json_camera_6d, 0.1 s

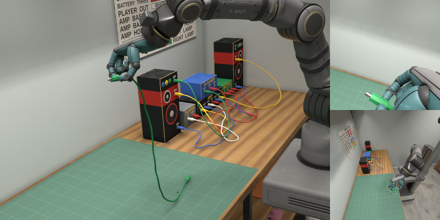R -101 -59 847, -30 95 -1, -72 -21 66, 2, tips 15 28 90, 15 48 92, 5 38 53. Base. Camera 664, -7 -93 -35
{"arm": {"position": [-0.101, -0.059, 0.847], "rotation": [-0.628, -0.207, -0.750, -0.719, -0.214, 0.662], "gripper": 0.002, "thumb": [0.015, 0.028, 0.090], "index": [0.015, 0.048, 0.092], "middle": [0.005, 0.038, 0.053]}, "base": [0.000, 0.000, 0.000]}

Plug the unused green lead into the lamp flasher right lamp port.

{"arm": {"position": [-0.104, -0.080, 0.833], "rotation": [-0.609, -0.229, -0.760, -0.725, -0.228, 0.650], "gripper": 0.000, "thumb": [0.016, 0.034, 0.088], "index": [0.017, 0.041, 0.088], "middle": [0.005, 0.038, 0.053]}, "base": [0.000, 0.000, 0.000]}
